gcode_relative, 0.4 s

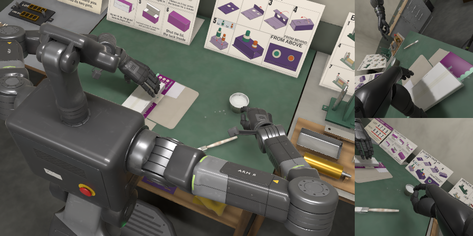R 368 -343 948, 17 19 -97, 91 34 23, 0, tips 32 78 95, 29 110 121, 5 40 64, -10 38 59, -22 37 54. L 426 84 878, 26 -3 -96, 11 99 0, 96, tips 15 12 123, 22 -105 124, 4 -106 126, -13 -107 122, -28 -104 102. Base. Camera -380 -425 1976, 54 24 -81, 42 -91 1

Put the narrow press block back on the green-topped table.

T2 G91 G1 X0.4 Y-0.1 Z-18.0
